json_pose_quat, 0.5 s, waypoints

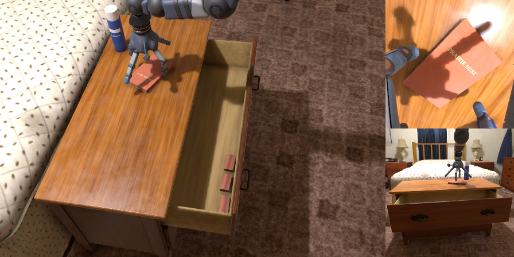R 364 175 239, 0 0 -100, 99 17 0, 121, tips 0 -68 146, 115 0 129, 0 69 146, -115 0 129. Base. Camera -480 729 1158, 46 -40 -80, -70 -71 -5
{"arm": {"position": [0.364, 0.175, 0.239], "rotation": [0.000, -0.644, -0.765, 0.000], "gripper": 0.121, "thumb": [0.000, -0.068, 0.146], "index": [0.115, 0.000, 0.129], "middle": [0.000, 0.069, 0.146], "ring": [-0.115, 0.000, 0.129]}, "base": [0.000, 0.000, 0.000]}

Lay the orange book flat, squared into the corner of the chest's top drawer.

{"arm": {"position": [0.365, 0.176, 0.203], "rotation": [-0.001, -0.644, -0.765, -0.001], "gripper": 0.110, "thumb": [0.000, -0.066, 0.147], "index": [0.114, 0.000, 0.129], "middle": [0.000, 0.062, 0.147], "ring": [-0.114, 0.000, 0.129]}}
